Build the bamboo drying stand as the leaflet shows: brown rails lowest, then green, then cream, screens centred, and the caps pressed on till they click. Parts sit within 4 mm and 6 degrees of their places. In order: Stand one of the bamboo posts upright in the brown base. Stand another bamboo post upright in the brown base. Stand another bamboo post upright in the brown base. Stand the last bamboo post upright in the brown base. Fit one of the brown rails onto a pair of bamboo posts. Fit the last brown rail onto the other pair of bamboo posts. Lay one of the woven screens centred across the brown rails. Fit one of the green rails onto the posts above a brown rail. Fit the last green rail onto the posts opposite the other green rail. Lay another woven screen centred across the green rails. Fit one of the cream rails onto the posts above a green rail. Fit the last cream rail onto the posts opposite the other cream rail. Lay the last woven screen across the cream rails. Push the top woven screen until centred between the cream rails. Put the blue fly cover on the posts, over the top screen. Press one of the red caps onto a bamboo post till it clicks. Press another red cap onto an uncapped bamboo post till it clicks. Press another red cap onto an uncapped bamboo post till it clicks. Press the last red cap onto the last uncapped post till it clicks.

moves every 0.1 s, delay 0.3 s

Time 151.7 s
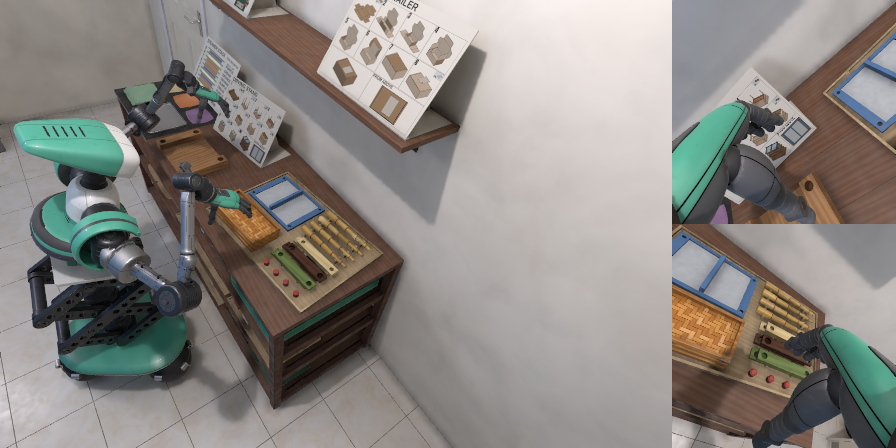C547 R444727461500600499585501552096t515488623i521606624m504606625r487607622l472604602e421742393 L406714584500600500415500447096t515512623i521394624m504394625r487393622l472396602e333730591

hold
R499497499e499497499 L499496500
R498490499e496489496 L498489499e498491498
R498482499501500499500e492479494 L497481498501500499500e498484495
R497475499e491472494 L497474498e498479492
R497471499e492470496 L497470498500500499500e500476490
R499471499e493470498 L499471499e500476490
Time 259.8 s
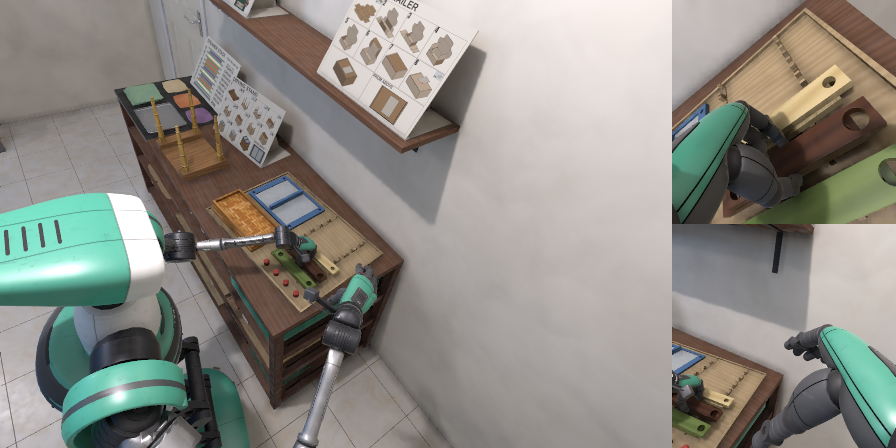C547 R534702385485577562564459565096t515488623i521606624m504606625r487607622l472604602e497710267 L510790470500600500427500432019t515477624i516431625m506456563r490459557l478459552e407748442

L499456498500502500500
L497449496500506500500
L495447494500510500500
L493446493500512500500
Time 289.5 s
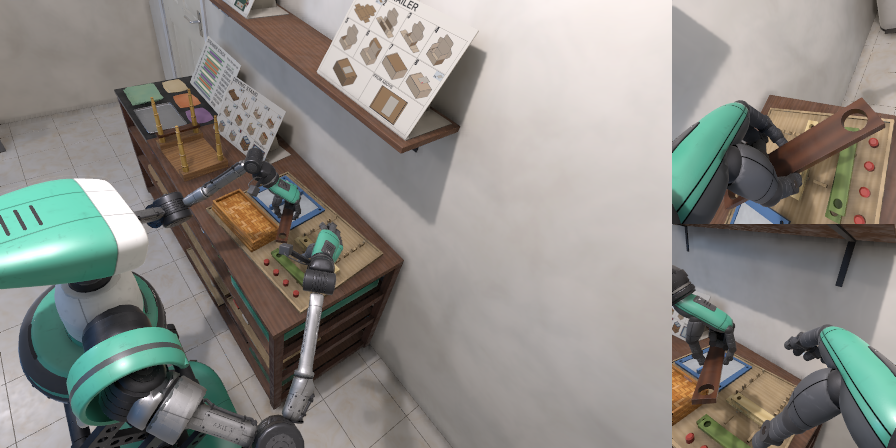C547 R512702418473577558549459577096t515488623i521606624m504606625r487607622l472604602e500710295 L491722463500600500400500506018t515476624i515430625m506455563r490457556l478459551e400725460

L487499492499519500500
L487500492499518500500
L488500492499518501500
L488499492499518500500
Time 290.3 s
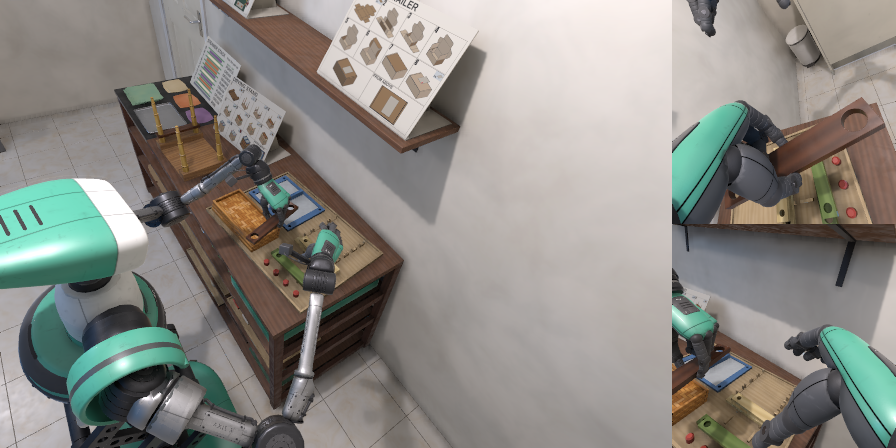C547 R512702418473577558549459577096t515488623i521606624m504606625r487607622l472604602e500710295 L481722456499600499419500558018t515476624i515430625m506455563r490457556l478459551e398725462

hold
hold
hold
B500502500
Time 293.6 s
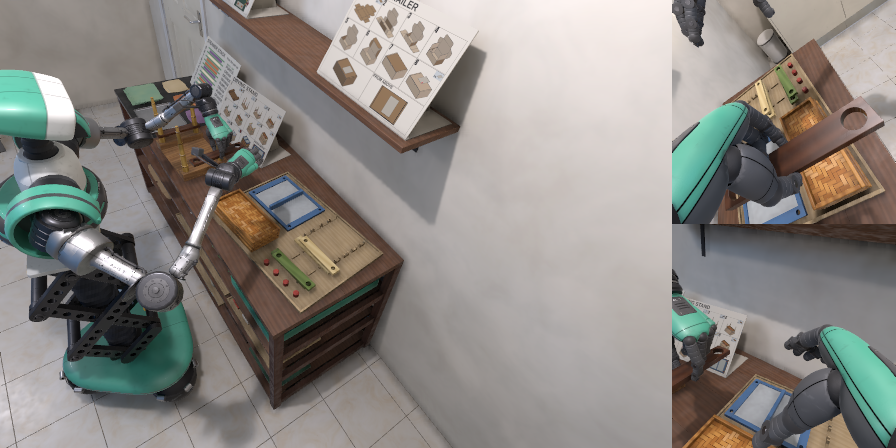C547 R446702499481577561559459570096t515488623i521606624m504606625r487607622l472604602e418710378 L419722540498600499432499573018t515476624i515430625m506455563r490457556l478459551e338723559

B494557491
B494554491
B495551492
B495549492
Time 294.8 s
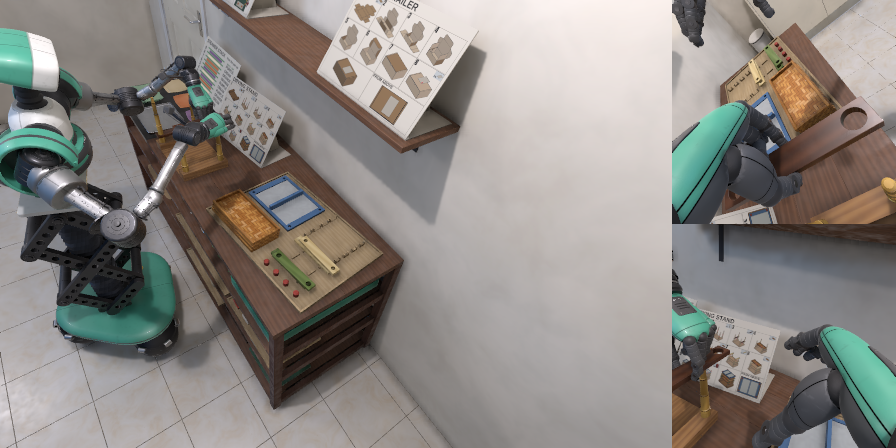C547 R416702544485577562564459565096t515488623i521606624m504606625r487607622l472604602e379710426 L392722587498600499437500578018t515476624i515430625m506455563r490457556l478459551e313723611

B498514498
B498509498
B500505499
hold
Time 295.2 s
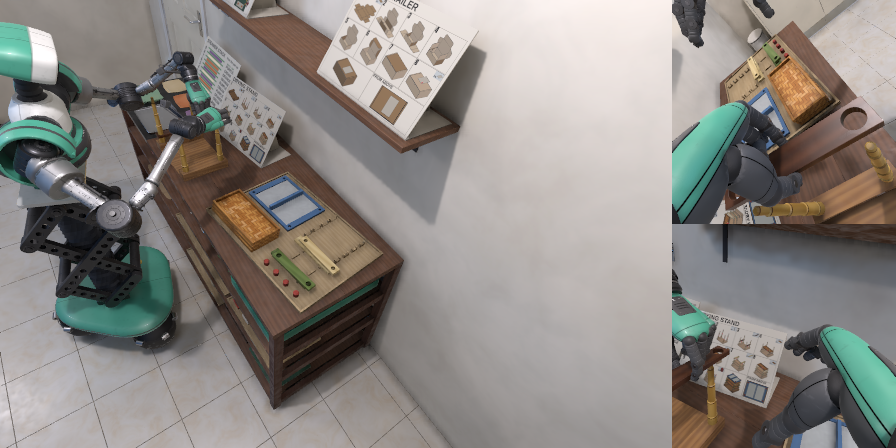C547 R412702551486577562564459565096t515488623i521606624m504606625r487607622l472604602e374710433 L388722594498600499438500578018t515476624i515430625m506455563r490457556l478459551e309723620

hold
hold
hold
hold
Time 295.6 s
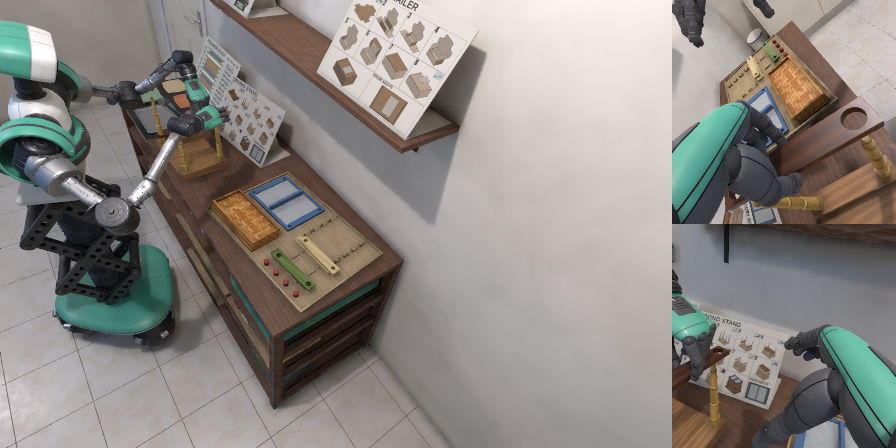C547 R410702553486577562565459565096t515488623i521606624m504606625r487607622l472604602e372710436 L387722597498600499438500579018t515476624i515430625m506455563r490457556l478459551e308723622

hold
hold
L500501501
L496506504500499500500
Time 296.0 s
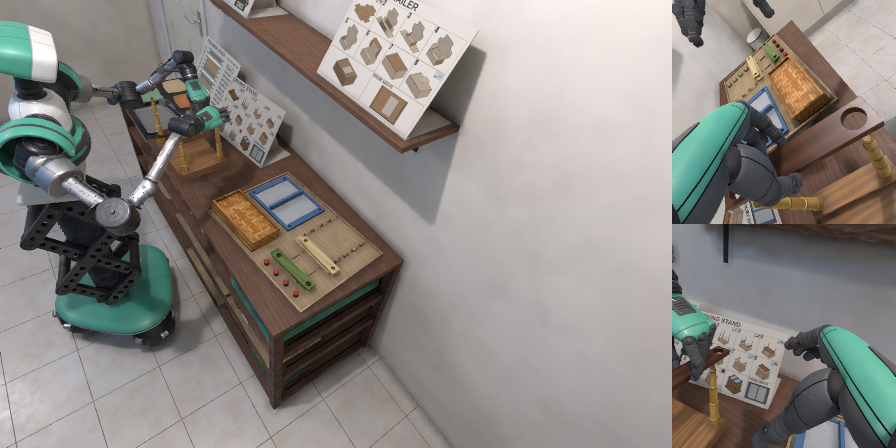C547 R411702553486577563565459565096t515488623i521606624m504606625r487607622l472604602e373710436 L387722596498600499438499579018t515476624i515430625m506455563r490457556l478459551e309723622

L492512508500498500500
L493517508500498500500
L496522505
L499529501
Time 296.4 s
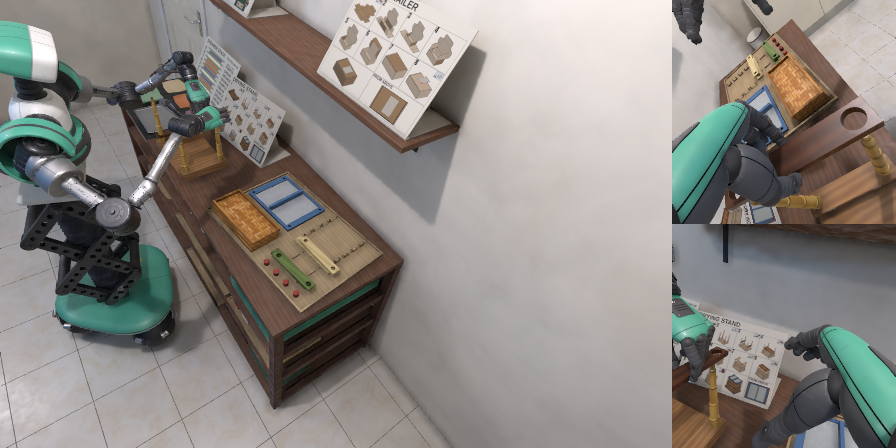C547 R411702553486577563565459565096t515488623i521606624m504606625r487607622l472604602e373710436 L387723597498600499438499578018t515476624i515430625m506455563r490457556l478459551e308724622

L500536500
L500540500
L500542500
L500543500
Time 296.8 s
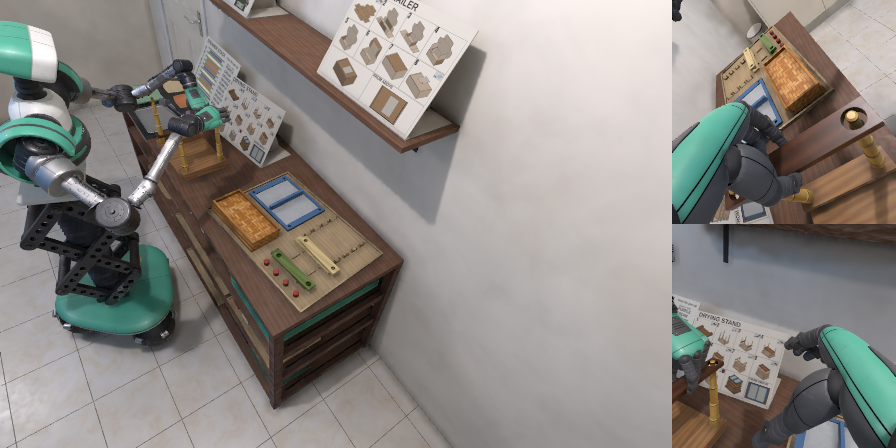C547 R411702553486577562565459565096t515488623i521606624m504606625r487607622l472604602e373710436 L385732599498600499437500577018t515476624i515430625m506455563r490457556l478459551e302728623

L500542500
L500537500
L501532500
L501529500
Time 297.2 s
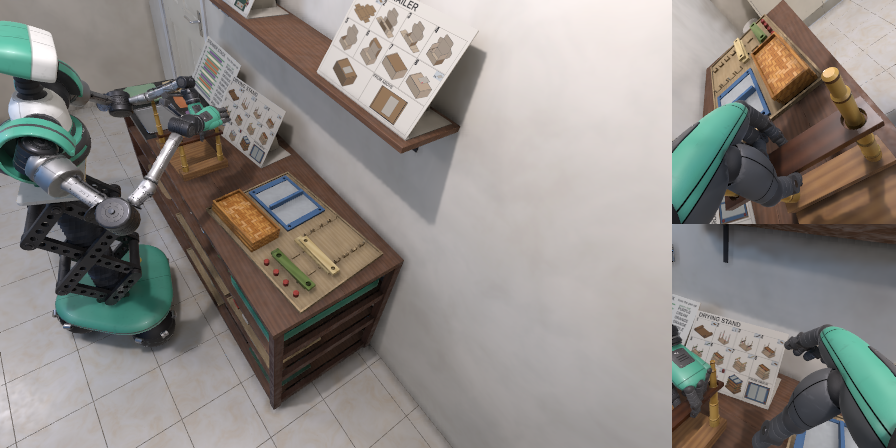C547 R411702553486577562565459565096t515488623i521606624m504606625r487607622l472604602e373710435 L385752599498600499437499577018t515476624i515430625m506455563r490457556l478459551e296735621

L500529500
L500529500
L500528500500499499500
L500522500
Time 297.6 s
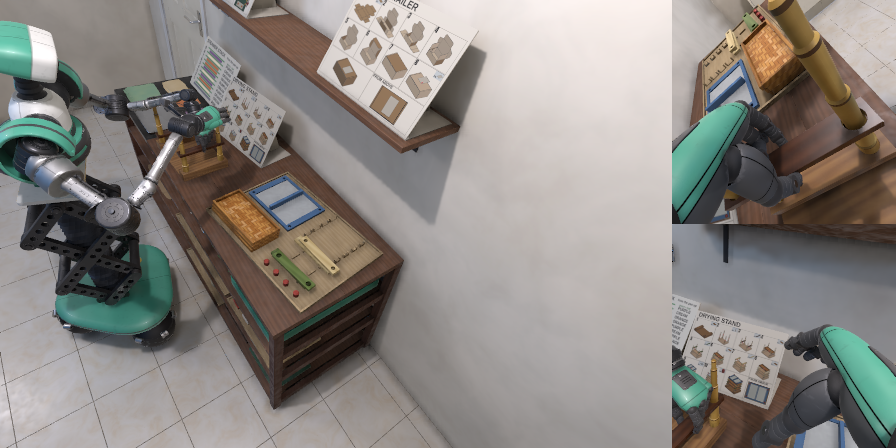C547 R411702553486577562565459565096t515488623i521606624m504606625r487607622l472604602e373710436 L385766600498600499437499578018t515476624i515430625m506455563r490457556l478459551e293739619

L500516500
L500508500
hold
L500500500t500487497
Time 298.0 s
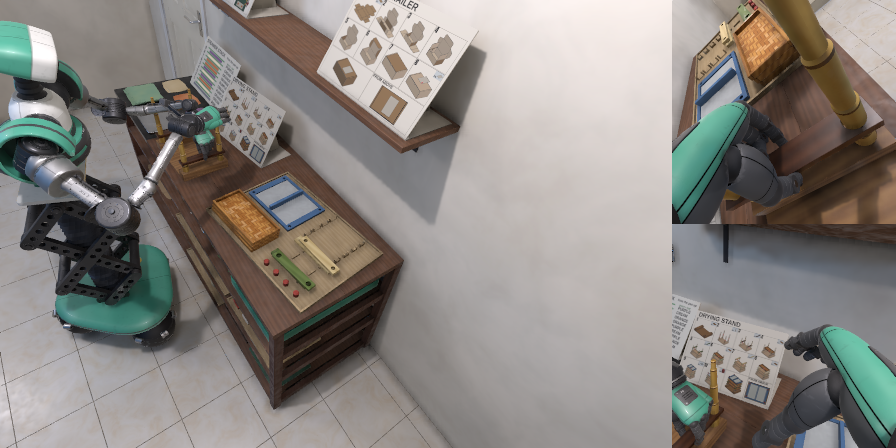C547 R411702553486577562565459565096t515488623i521606624m504606625r487607622l472604602e373710436 L385776600498600499436499577018t515476624i515430625m506455563r490457556l478459551e290741617

hold
Lt500490498i501510498
Lt500497499i500503499
Lt500501500i500499500
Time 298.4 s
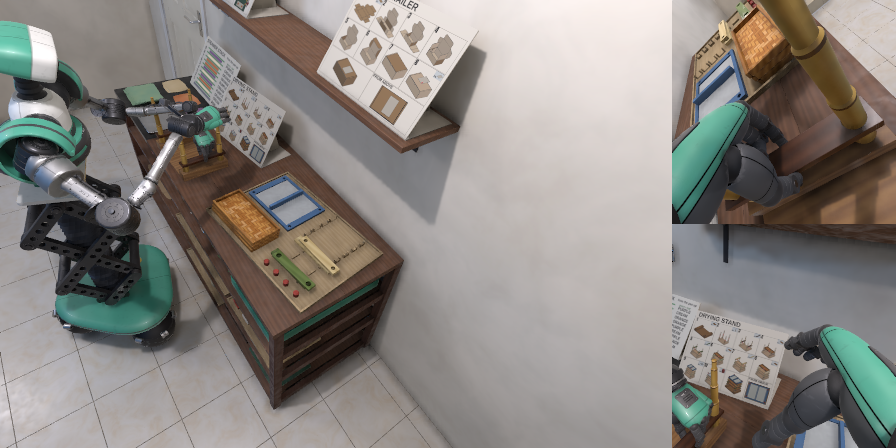C547 R411702553486577563565459565096t515488623i521606624m504606625r487607622l472604602e373710436 L385778600499600499436499577018t515476624i515430625m506455563r490457556l478459551e290742617

Lt500501500i500499500
Lt500502500i500498500
Lt500502500i500498500
Lt500503500i500497500
Lt500503500m500501502r500501502l500501501
Lm500501506r500503503l500501503
Lm500502507r500504505
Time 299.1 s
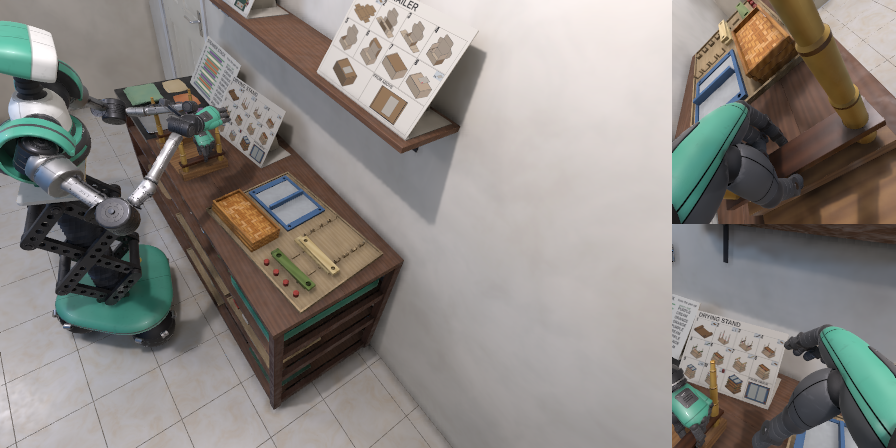C547 R411702553486577563565459565096t515488623i521606624m504606625r487607622l472604602e373710436 L385778600499600500436499577022t515479624i515427625m506455563r490457556l478459551e290742617

L499498500m500501507r500501506l501501505
L499489500m500500505r500500505
L500478500m500499504r500500503l500500503
L500462500r500500502l500500502
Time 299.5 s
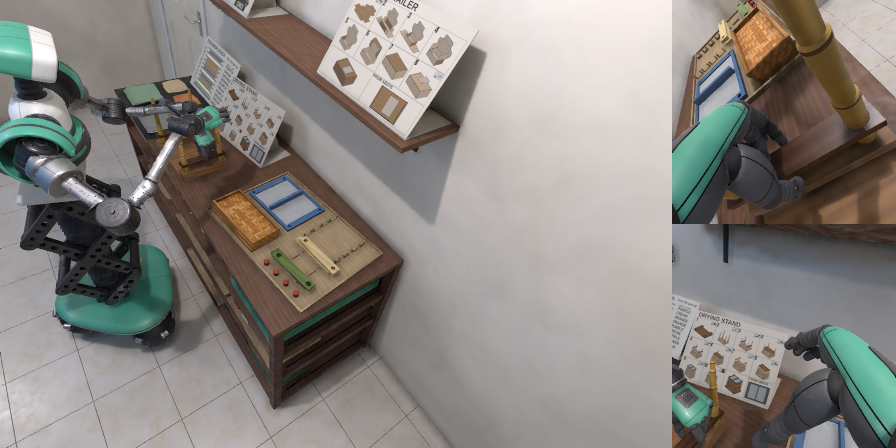C547 R411702553486577563565459565096t515488623i521606624m504606625r487607622l472604602e373710436 L385778600499600500436499577025t515481624i515425625m506457568r490460559l478460553e290742617

L500450500r500500502l500500502
L499444500
L499443500
L500443500500501501500r500500501
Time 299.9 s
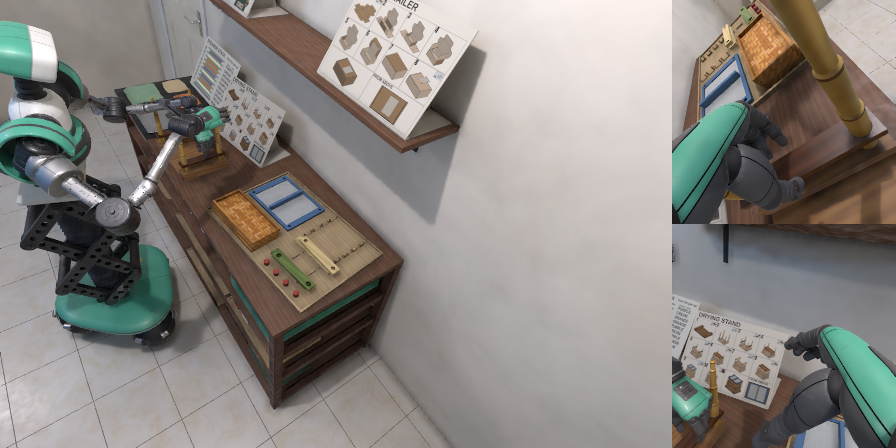C547 R411702553486577562565459565096t515488623i521606624m504606625r487607622l472604602e373710436 L385769599499600499436500577026t515481624i515425625m506457574r490460564l478460557e291740618

L500442500l501501501
L500443500
L500446500
L500456500
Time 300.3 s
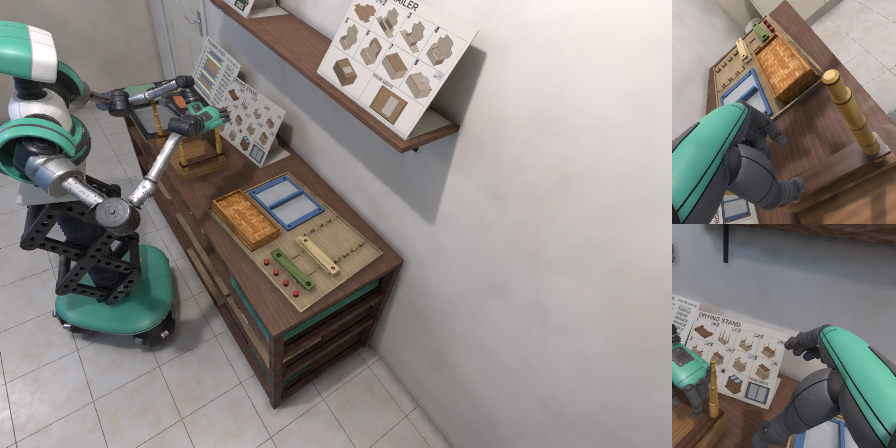C547 R411702553486577563565459565096t515488623i521606624m504606625r487607622l472604602e373710436 L385749600499600500436500577026t515481624i515425625m506456574r490460566l478460559e297733622

L500468500
L500484500e504490504
hold
L499500500
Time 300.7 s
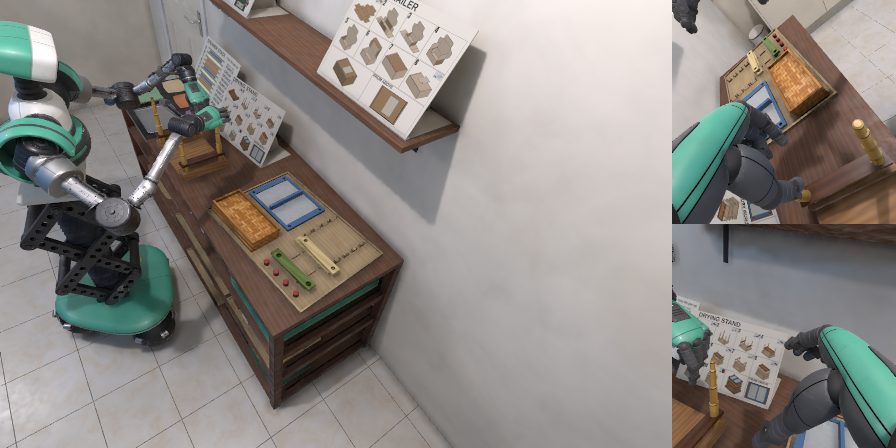C547 R411702553486577563565459565096t515488623i521606624m504606625r487607622l472604602e373710436 L385724599498600499437500577026t515481624i515425625m506456574r490460566l479461560e305725624

hold
hold
B500497501
B500492504
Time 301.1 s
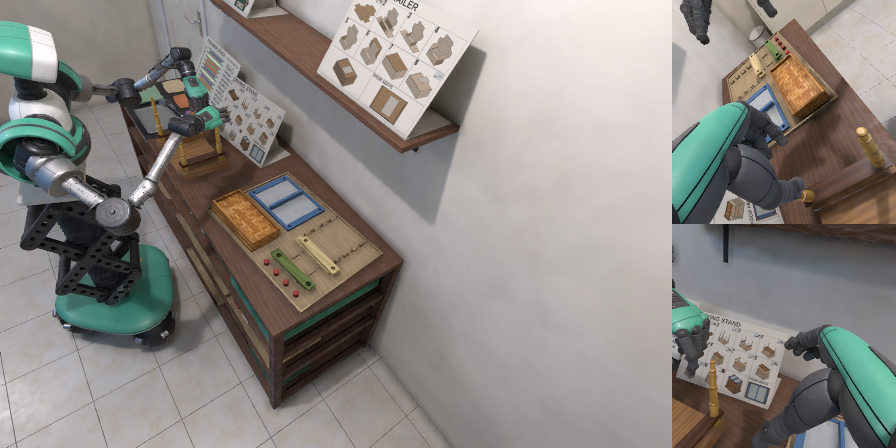C547 R411702553486577562565459565096t515488623i521606624m504606625r487607622l472604602e373710436 L385720599498600499437499577026t515481624i515425625m506456574r490460566l479461560e306722625

B500486507
B501481510
L501499498 B501475512
B501469515
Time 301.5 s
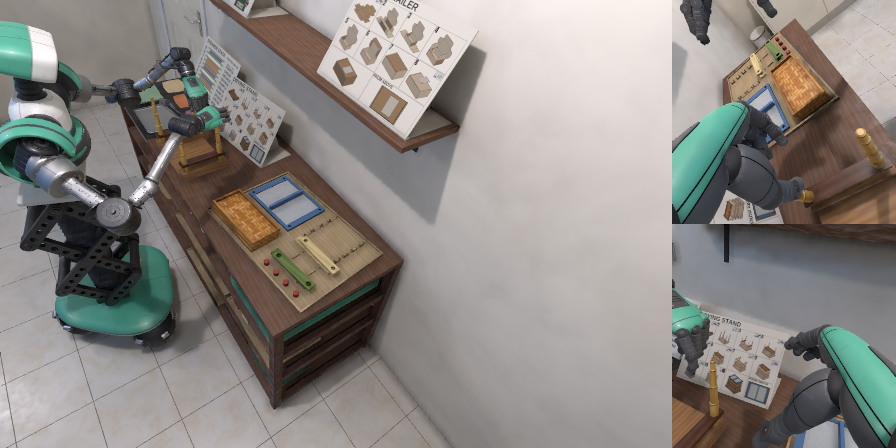C547 R411702553486577562564459565096t515488623i521606624m504606625r487607622l472604602e373710435 L385720599498600499436500577026t515481624i515425625m506456574r490460566l479461560e306722624

B501464518
B501459521
B501454523
B502450525
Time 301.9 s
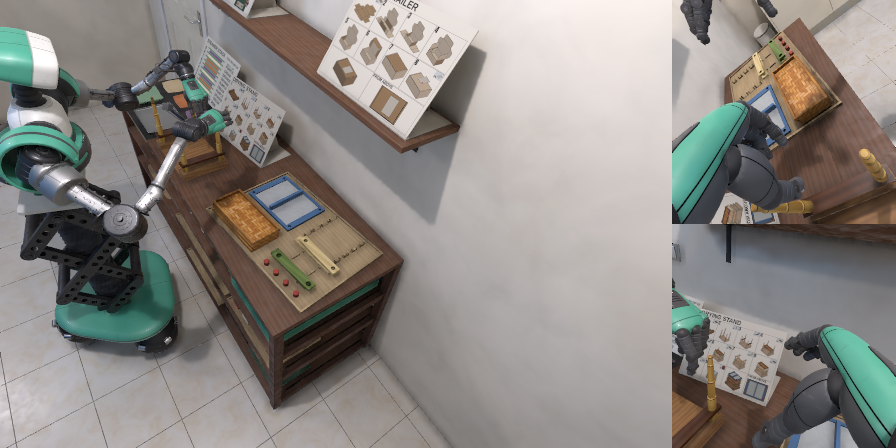C547 R414702548484577562562459567096t515488623i521606624m504606625r487607622l472604602e380710429 L386720594498600499434500575026t515481624i515425625m506456574r490460566l479461560e307722615

B503446526
B503442528
B502439530
B503437531
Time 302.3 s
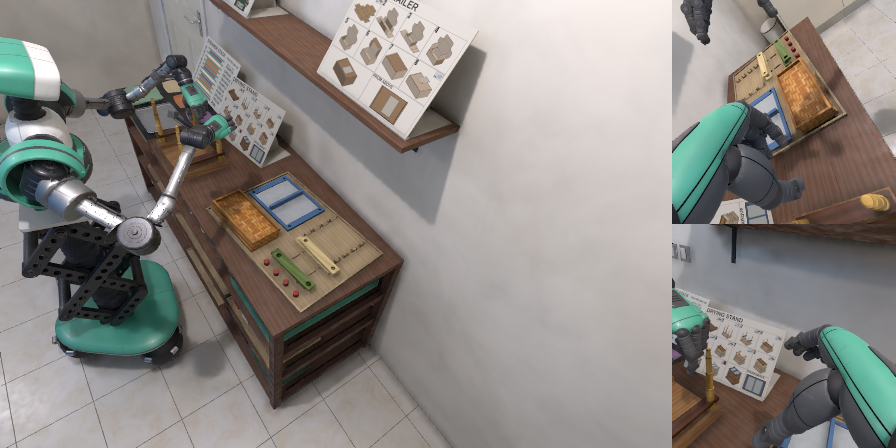C547 R420702538479577561557459571096t515488623i521606624m504606625r487607622l472604602e393710419 L389720582499600499428500570026t515481624i515425625m506456574r490460566l479461560e308722600

B503435532
B503433533
B503432534
B504432534
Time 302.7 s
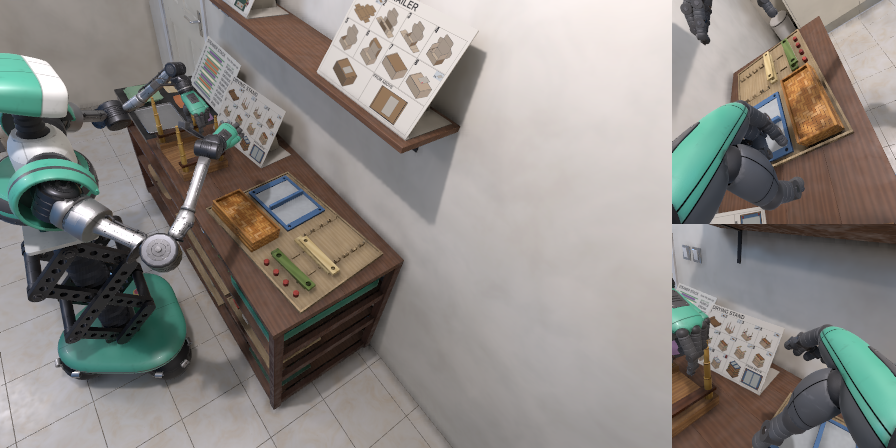C547 R427702528475577559551459575096t515488623i521606624m504606625r487607622l472604602e411710406 L393720569498600499423500564026t515481624i515425625m506456574r490460566l479461560e311722580

B503432534
B503432533
B503433533
B503435532
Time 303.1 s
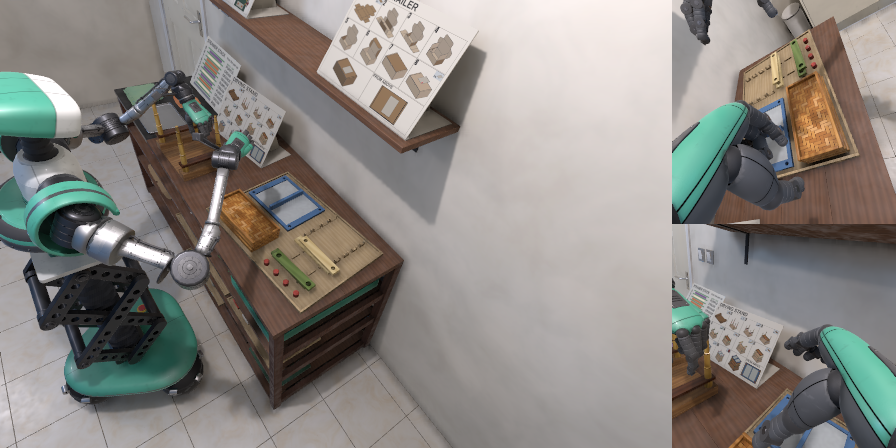C547 R439702516468577556543459581096t515488623i521606624m504606625r487607622l472604602e434710394 L401720553499600499417500556026t515481624i515425625m506456574r490460566l479461560e317722557

B503437531
B503440530
B502443529
B502446527
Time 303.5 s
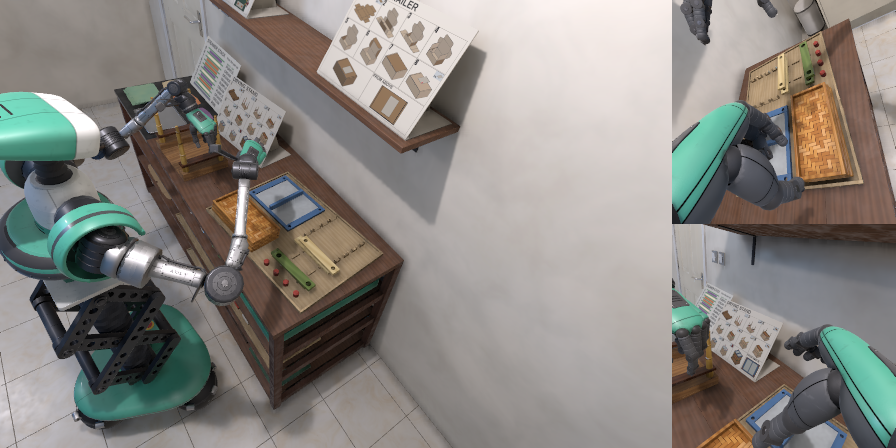C547 R450702506463577553535459584096t515488623i521606624m504606625r487607622l472604602e456710384 L409720539499600499412499548026t515481624i515425625m506456574r490460566l479461560e325722535

B502450524
B502454522
B501459520
B501464518
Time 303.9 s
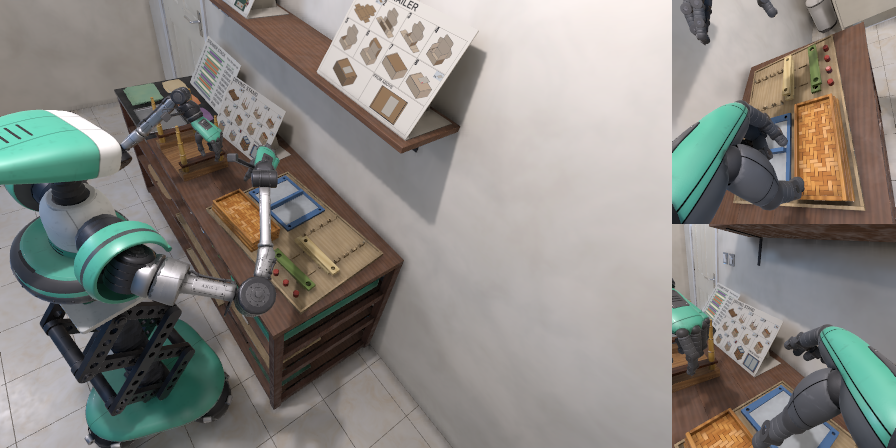C547 R460702498459577549528459587096t515488623i521606624m504606625r487607622l472604602e477710377 L416720528499600499408499540026t515481624i515425625m506456574r490460566l479461560e333722517

B501469515
B501474513
B500481510
B500487507
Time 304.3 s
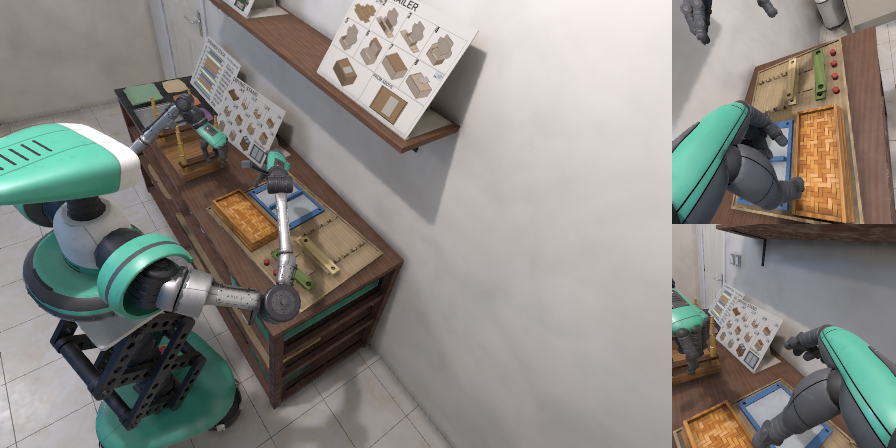C547 R468702493456577547524459588096t515488623i521606624m504606625r487607622l472604602e492710373 L422720520499600499406499535026t515481624i515425625m506456574r490460566l479461560e340722504

L498500501 B500492504
hold
hold
hold
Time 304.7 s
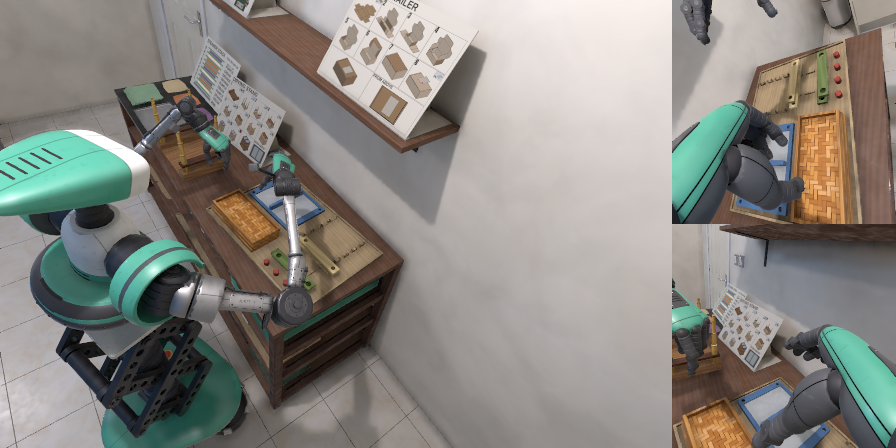C547 R471702491455577546521459589096t515488623i521606624m504606625r487607622l472604602e500710371 L425720517499600499405499533026t515481624i515425625m506456574r490460566l479461560e344722498

L502500500500497500500t500505500i500495500
L506499500500493500500t500511500i500489500
L510499501500488500500t500516500i500484500
L512499501500484500500t500513500
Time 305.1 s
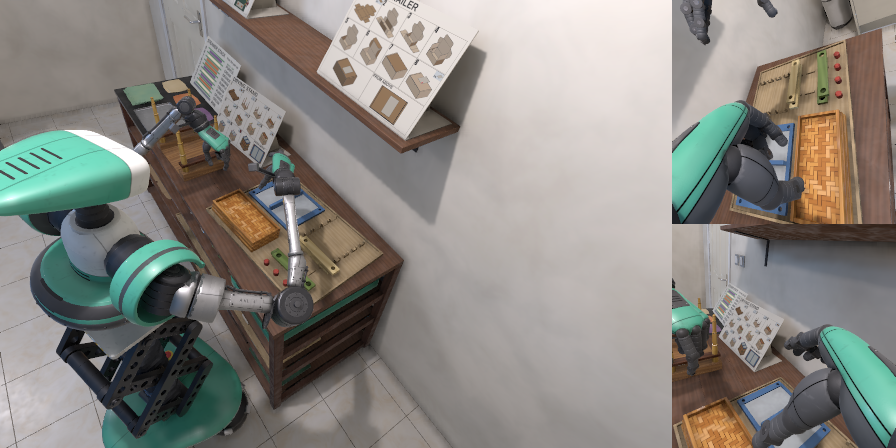C547 R471702491455577546521459589096t515488623i521606624m504606625r487607622l472604602e500710371 L425720517499600498405500533026t515481624i515425625m506456574r490460566l479461560e344722497

L513500501501482500500i500493500
L514501501501482500500
L514502501501482500500
L514503502500482499500
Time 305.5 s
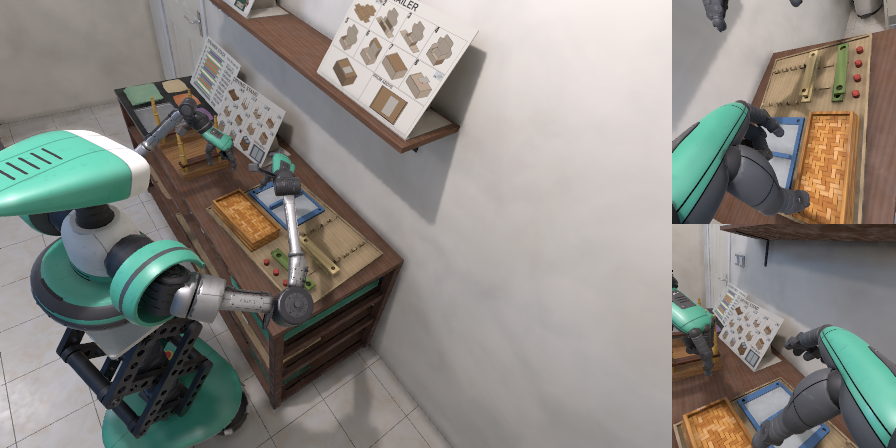C547 R471702491455577546521459589096t515488623i521606624m504606625r487607622l472604602e500710371 L428720518499600498402499518048t515496624i515410625m506456574r490460566l479461560e345722497

L514508501500482499500
L514514501501481500500
L514521501501481500500
L514527502500482500500
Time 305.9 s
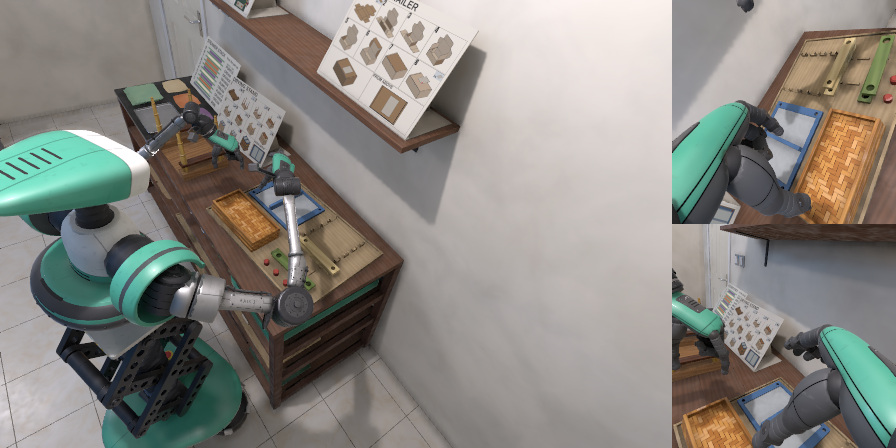C547 R471702491455577546521459589096t515488623i521606624m504606625r487607622l472604602e500710371 L435721519500600499401500488052t515499624i515408625m506456574r490460566l479461560e347723497

L514535502500482500500
L514542502500482500500
L513548501501483500500
L512551501501484500500
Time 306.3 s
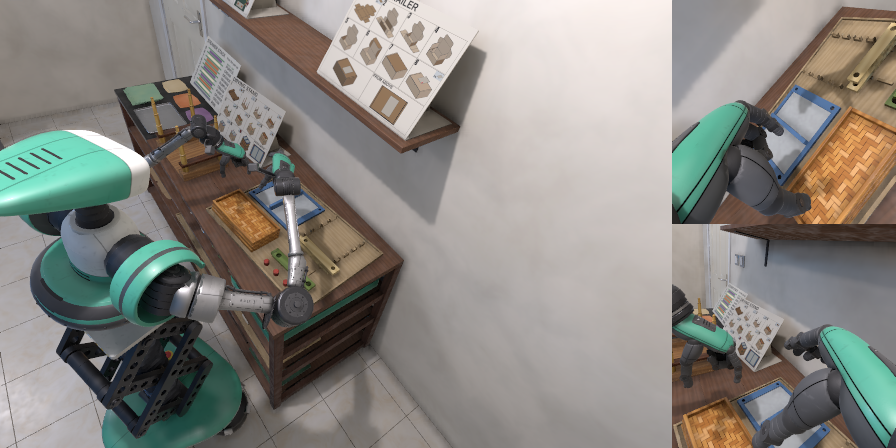C547 R471702491455577546521459589096t515488623i521606624m504606625r487607622l472604602e500710371 L441731520500600499407499463052t515499624i515408625m506456574r490460566l479461560e348727494

L511551501501485500500
L510549501500487500500
L508540500500490499500
L505528500501493499500
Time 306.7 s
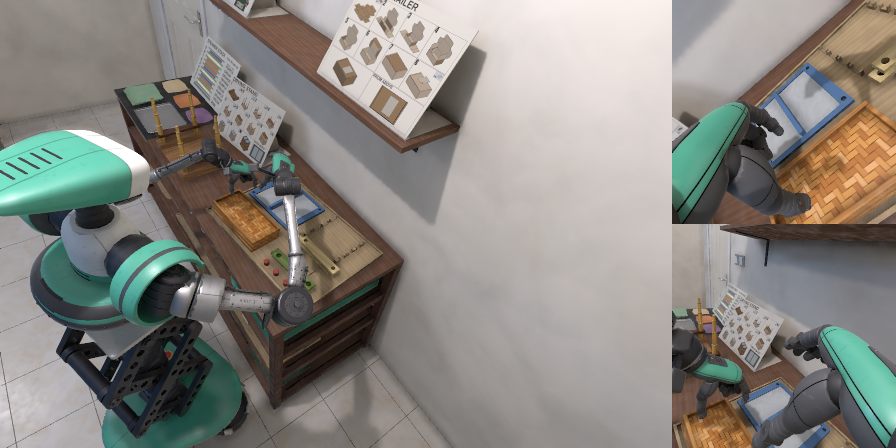C547 R471702491455577546521459589096t515488623i521606624m504606625r487607622l472604602e500710371 L445748520500600499417499444052t515499624i515408625m506456574r490460566l479461560e349734489

L502514500501496500500
hold
hold
hold
